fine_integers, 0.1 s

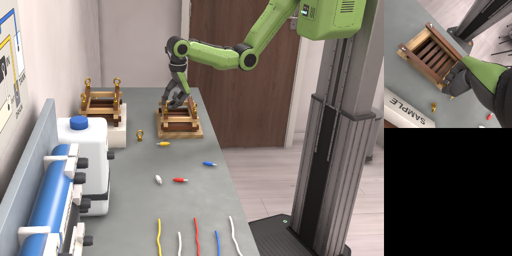R 584 -172 126, 59 -8 -80, -79 14 -59, 6, tips 17 35 125, 22 56 126, 4 56 128, -10 40 66. Base. Camera 1179 1281 784, -39 -81 -43, -91 42 5
58396,-17197,12637,-17033,20150,-6407,631,1655,3481,12526,2163,5579,12597,362,5645,12758,-1004,3998,6578,0,0,0

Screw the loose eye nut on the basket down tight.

58477,-17264,12632,-16659,20510,-6558,0,1376,5273,11865,2104,4922,12365,440,4754,12379,-1004,4006,6563,0,0,1
